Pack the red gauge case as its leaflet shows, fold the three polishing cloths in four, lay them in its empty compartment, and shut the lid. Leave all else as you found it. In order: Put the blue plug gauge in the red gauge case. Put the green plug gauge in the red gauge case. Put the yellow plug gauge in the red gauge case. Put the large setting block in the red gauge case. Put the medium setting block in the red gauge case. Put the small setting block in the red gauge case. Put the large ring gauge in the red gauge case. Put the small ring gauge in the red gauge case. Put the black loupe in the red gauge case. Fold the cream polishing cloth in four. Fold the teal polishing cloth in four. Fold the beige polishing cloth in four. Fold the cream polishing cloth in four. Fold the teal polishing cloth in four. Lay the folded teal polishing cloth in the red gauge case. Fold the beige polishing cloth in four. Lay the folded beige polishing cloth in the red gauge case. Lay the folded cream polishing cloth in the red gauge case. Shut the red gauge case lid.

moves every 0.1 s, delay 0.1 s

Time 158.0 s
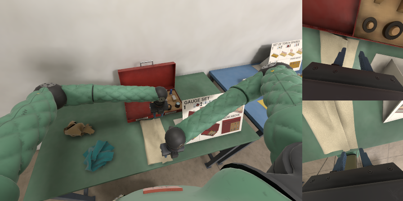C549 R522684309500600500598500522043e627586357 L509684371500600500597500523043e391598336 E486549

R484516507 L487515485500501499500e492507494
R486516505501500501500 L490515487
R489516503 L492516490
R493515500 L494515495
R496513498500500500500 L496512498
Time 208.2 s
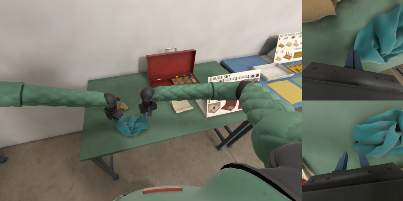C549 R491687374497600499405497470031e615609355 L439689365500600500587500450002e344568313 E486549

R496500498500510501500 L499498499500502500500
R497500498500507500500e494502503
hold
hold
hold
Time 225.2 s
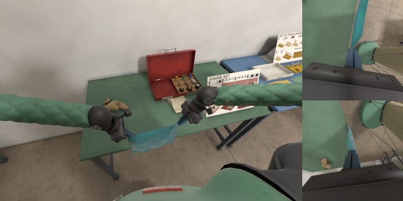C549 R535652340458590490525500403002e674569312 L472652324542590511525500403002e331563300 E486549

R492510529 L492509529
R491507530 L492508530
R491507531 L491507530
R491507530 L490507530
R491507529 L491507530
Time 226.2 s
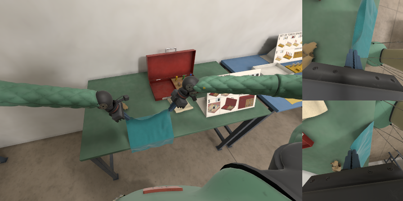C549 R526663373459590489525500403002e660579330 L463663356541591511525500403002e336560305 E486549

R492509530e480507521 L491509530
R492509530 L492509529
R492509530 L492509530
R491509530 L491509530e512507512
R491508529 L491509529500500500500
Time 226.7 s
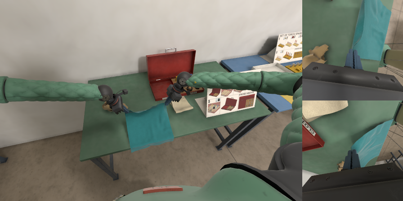C549 R522669390459590489525500403002e651583338 L459669374541590511525500403002e340562309 E486549

R492507525 L493508525
R493506521 L494506521
R495504515 L495503515
R497501509 L496501509
R499500504 L498500503
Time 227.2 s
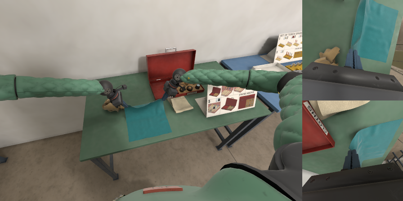C549 R519673401459590489525500403002e645586343 L456673385541590511525500403002e343565311 E486549

hold
hold
hold
hold
hold
hold
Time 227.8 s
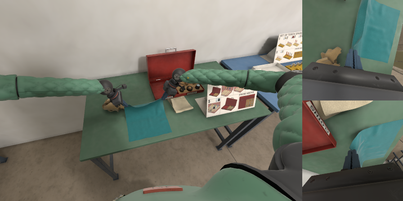C549 R519673403459590490525500403002e645586343 L456673386541590511525500403002e343565312 E486549

R500497495 L500499496
R501497492 L501498492e503501503
R502497487e499499501 L501497487e502499502
R502496483 L502496484
R503495479 L503496480
R504497476 L503496477
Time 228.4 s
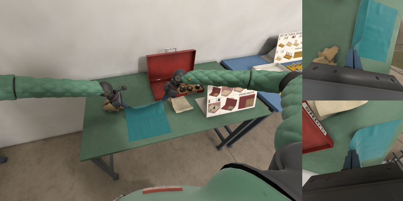C549 R520672397459590490525500403002e648584340 L457672381541590511525500403002e341564310 E486549

R504497475 L503497476
R503497475 L503498476500501500500
R503500476 L503501476e501503500
R504503477 L503504478e502504501
R504507477 L504507478e501507500
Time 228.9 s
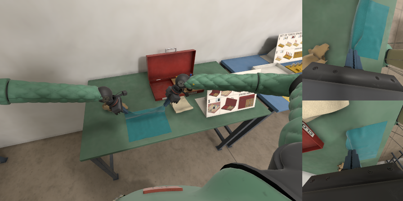C549 R522672385459590490525500403002e654583335 L459672369541591511525500403002e338563308 E486549

R503510478 L503510478e502511500
R503512478 L503512477e502511500
R503512479 L503513478
R503512479500499499500 L503512479
R504512478 L503513479500500501500
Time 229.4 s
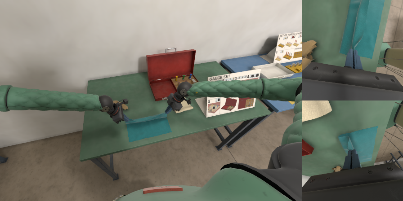C549 R524679373459590490525500403002e656585332 L461679358541591511525500403002e337569306 E486549

R504512478500500499500 L504513479
R504513478501500498500 L504513478499500502500
R503513480501500498500 L503512479499500502500
R503512480501500497500e499504501 L504513479500500503500
R503512480502500497500e498503502 L504513480501500503500
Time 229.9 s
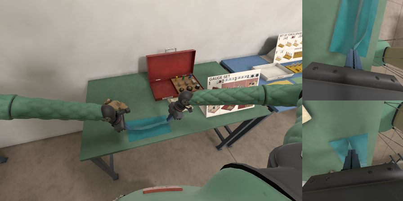C549 R527686363461592490525500403002e658587329 L463686348538592510525500403002e337576305 E486549

R503510483503500498500 L503511483502500503500
R503510485505500499500 L502510484504500503500
R502510487507500499500 L502509487506500504500e505513501
R502509490509500500500 L501509490507500504500
R501509493510500501500 L500509494509500504500
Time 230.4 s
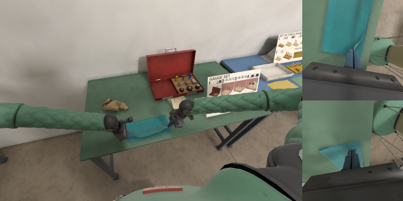C549 R528692355464593499525508403002e660589326 L465692340532593516525508404002e339584304 E486549

R500507496511500502500 L500508496510500504500
R499506498510500502500 L500506498510500503500
R499504499508500502500 L500504499508500502500
R499502500505500501500 L499502500506500501500
L499501499
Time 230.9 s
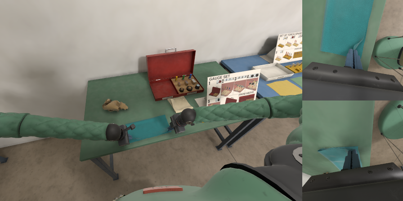C549 R529696354461591514524525406002e661592322 L465696339527591531524525406002e338593300 E486549

hold
hold
R499499498501500500500 L500499498
R500499497501500500510 L500499497500500500510
R500499496500500500505 L501499496500500500505
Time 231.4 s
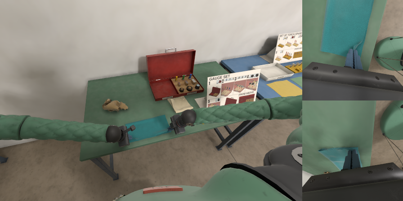C549 R529697354461591515524526407002e661593322 L465697339527591532524526406002e338593299 E486549

R500499496500500500510 L501499495500500500510
hold
R500499497500500500512 L500499497500500500504
R500499495499500500500 L500499495499500500500
R501499493498500500500 L501500492497500499500
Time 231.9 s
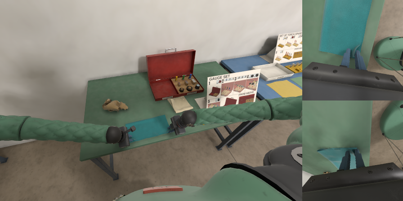C549 R529697353461591515524525406016e662593322 L465697337527591531524525406016e338594299 E486549

R503499490497500499500 L501499489496500499500
R504498488495500498500 L501499487495500499500
R504498487495500498500 L501499486495500499500e501494505
R503498487495500498500 L501498487495500499500
R503493489495500497500 L501492489495500500500
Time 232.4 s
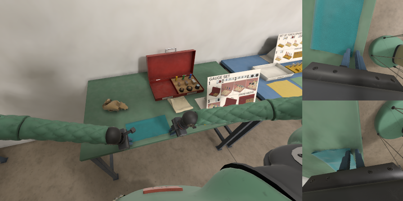C549 R531697347463593507525517405016e663591321 L466697331529593523525516404016e338592300 E486549

R502486492496501496500 L501486492495500501500
R501480494497501495500 L501481494495500503500
R500477495498500495500 L501477494495500504500
R500479496499500495500e496493509 L500479496497500503500
R499485497499500496500 L500485497498499502500
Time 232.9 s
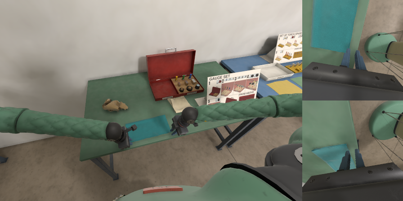C549 R532687345471596503525510404016e663588323 L467687328524596516524510403016e339584305 E486549

R499492498 L499492498
L499497499499500501500
hold
hold
R498498499501498499500 L499498500500502500500e503494505
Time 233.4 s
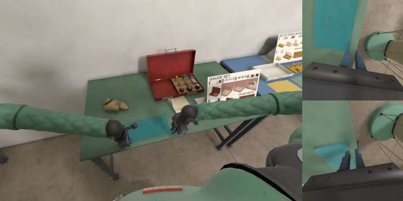C549 R532686344473596502525509404016e662587323 L467686328523596514525508403016e340583306 E486549

R496498498501496499503 L499498502500503501503e504491508
R494498498501493498500 L498497505500506502500e506488510
R493497499501490497500 L497498506500508503500e506485512
R491497498502486496500 L495497509500510504500
R490497497502484496500 L495496510499512504500
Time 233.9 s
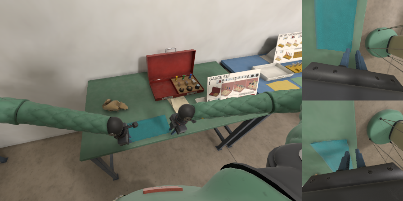C549 R529685344477597500540510409019e659588328 L466685332520597511512509401019e343576311 E486549

R490496497502484496500 L495495511499513504500
R490496498502484496504 L495496511499513505504
R490497497502484495500 L495496511499512505500
R490497498502483495500 L495496511499513505500
R489496498502483496500e481500520 L494496510500513504500
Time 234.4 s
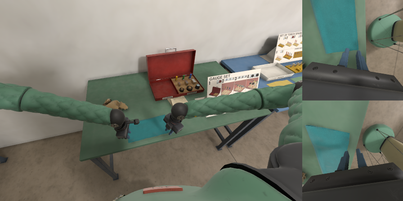C549 R524684343485599498567508426023e651590336 L463683338514599505488507401023e348566318 E486549

R489496498502483496503 L495495511500513504504
R489496498502484495500 L495496511499512505500
R490497497502484495500 L495496511499512505500
R491497498502484496500 L495496511500513504500
R490496498502484496504 L494495511500513504503e509493507
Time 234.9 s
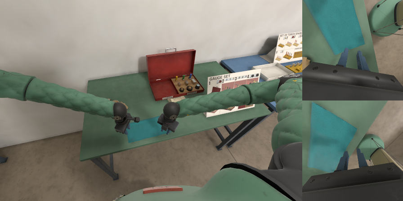C549 R519683342494600498587505450026e642590344 L461682345507600502464504407027e354557323 E486549

R488496498502485496500 L495496511499512504500e509496507
R486497498502485496500 L495498511499513503500
R484499497503485496500 L496499510499514502500
R480499497503486497500 L496499510500515500500e501506500
R477500497503488498500 L497502509499516499500e494517495
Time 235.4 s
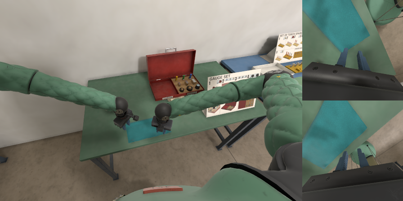C549 R511683342500600502597500477030e630592353 L459681351502600499441501419030e356555325 E486549

R475500496503489498500 L497503508499516498500e495514496
R473500495503488498500 L497504509499516497500
R472500496503488498500 L498503510499517497500
R473501496503488498500 L498503509499517497500
R474501496503488499500e466502516 L498503508498517497500
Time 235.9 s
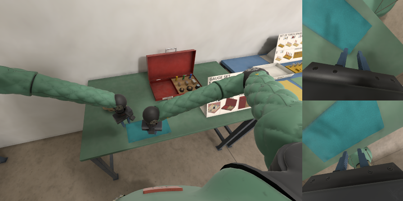C549 R497683340503600508600497499030e614595362 L458684357506600495419502441030e356558324 E486549

R474500496503489499500 L497503509498516497500
R472500496503489499500 L497503509499516496500
R471502495503489498500 L497504508499516497500e503506502
R471504496503490498500 L498505506499514497500e506506504
R468507496503492499500 L499507503499511498500
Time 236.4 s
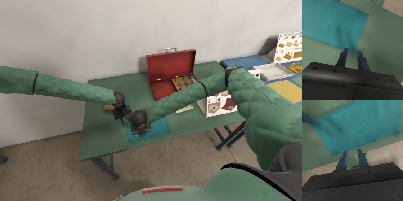C549 R483685339504599514598494519030e595597369 L457686362510599490406506467030e357559325 E486549

R465510495502494500500 L500509500499508499500
R465512495 L501509497499505499500
R468512495501498500500 L501509496
R476510496 L501507495
R485506497 L501504496
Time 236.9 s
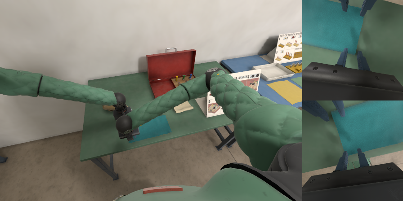C549 R466691337504599516597493525030e577603371 L457692361511599488403507475030e358563325 E486549

R494502498
hold
hold
hold
hold
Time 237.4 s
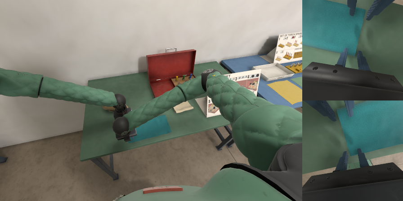C549 R464692336503599516597493525030e575604371 L457692361511599488403507475030e358564325 E486549

hold
hold
R501499500
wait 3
R500500499 L501501499
R500503499 L501503499
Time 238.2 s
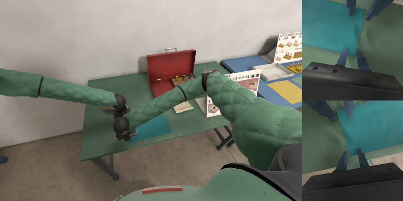C549 R464692337503599516597493525030e575604371 L457693361511599488403507475030e358564325 E486549

R500507499 L501507499
R500509499 L500509499
R500508498 L500509499
R500507498 L501507499
R500506499 L501505499
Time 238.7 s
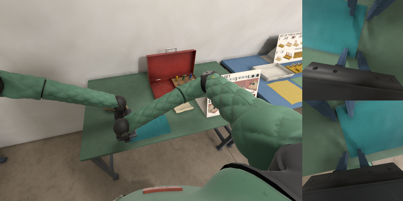C549 R464697337503599516597493525030e574606370 L457697361511599488403507475030e359567325 E486549

R500504499 L501504499
R501502499 L500502499
R501501499 L500501499
L500501499
hold
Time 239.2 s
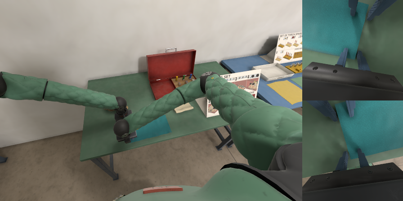C549 R464698337503599516597493525030e574607370 L457699361511599488403507475030e360568326 E486549

hold
R501501499500500500494 L500501499500500500494
hold
hold
hold
R501501499500500500492 L501500499500500500492
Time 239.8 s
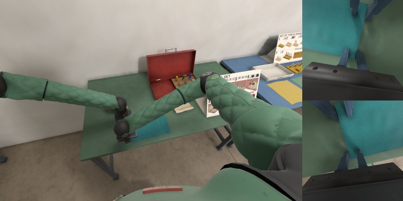C549 R464698337503599516597493525024e574607370 L457699361510599488403507475024e360568326 E486549

hold
R501501500
R501501500500500500493 L501500499500500500494
Le503502502
L500501499
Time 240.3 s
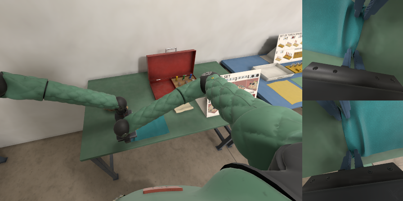C549 R464698337503599516597493525011e574607370 L457699361510599488403507475011e360568326 E486549

R501501499500501500495 L500501499500500500496
hold
R501501498500500500497 L499501499500500500497
hold
hold
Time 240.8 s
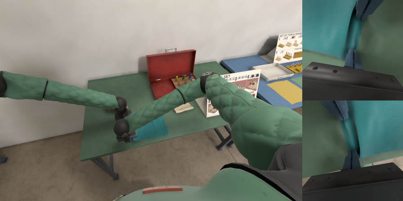C549 R464698337503599516597493524002e574607370 L457699361511599487403508475002e360568326 E486549

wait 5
R501499498 L500499500
R502497499 L501496500500500501500
R503492499 L503491500
R505487499 L505486500
R508484500 L507483501500500501500
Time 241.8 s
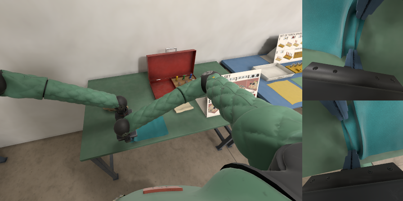C549 R465695337503599516597493524002e576605370 L459696361510599487403507475002e360566326 E486549

R510482501500500501500 L509482501500500502500
R511482501 L511482502e510491508
R512482502499500501500 L513482503500500502500
R513483502499500502500 L514482503
R514484502 L514484502500500502500
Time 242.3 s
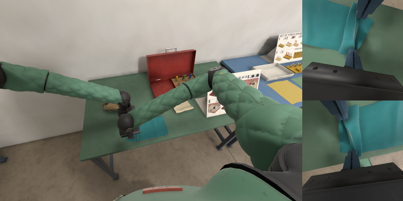C549 R470686338500599516597496524002e584599371 L464686362507599487403504476002e364560330 E486549

R515486502499500501500 L514485503
R515486503499500501500 L516486503500500501500
R517487503 L517487503500500501500
R517488503500500501500 L517488503e517498510
R517489503 L518488504500499501500
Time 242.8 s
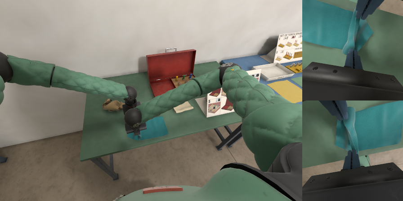C549 R479680341498599515597498525002e595593370 L473680364505599486403502475002e371557334 E486549

R517489503500500501500 L517488504500500502500
R515490502 L514490503
R512491501500500501500 L511492502500500501500
R508493501 L508494501
R504496500 L505495500
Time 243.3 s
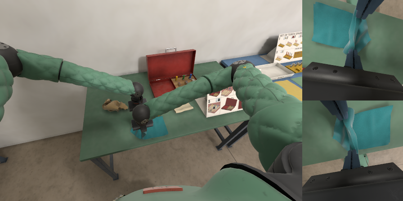C549 R486675342496599515597500525002e604589368 L480676366503599486403499475002e377555337 E486549

R501498499499500500500 L501497499500500500500
hold
hold
hold
L500498499
hold
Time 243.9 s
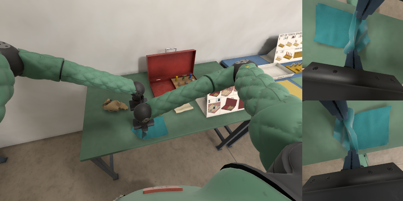C549 R487675343496599514597500525002e605589367 L481675366503599486403499475002e377555337 E486549

R499499497
L499498499
hold
hold
hold
R497499498 L497500499
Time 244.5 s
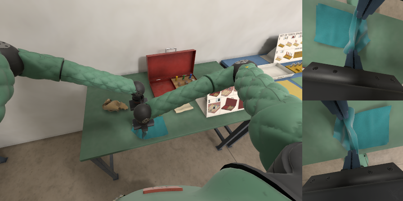C549 R487675342496599514597500525002e605589367 L481675366503599486403499475002e377555337 E486549

R495500497 L495501498500500500500
R492502496499500500500 L491503497499500500500
R489503496498500499500 L488504496e495507497
R486504495498500499500 L484506495498500499500e491507495
R484504495498500499500 L481507495498500499500
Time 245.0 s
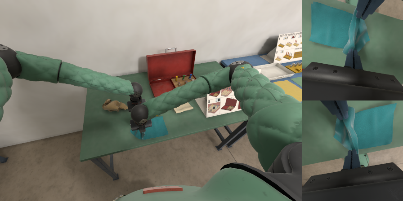C549 R482677341497599512597500525002e600591369 L476678365504599484403499476002e374556336 E486549

R483505494498500500500 L480509494498499499500
R484504495497500500500 L481507495498500499500
R485506494497500499500 L481509494497500499500
R484506494497500499500 L482509494
R485508495497500499500 L483510495498500500500e493509495
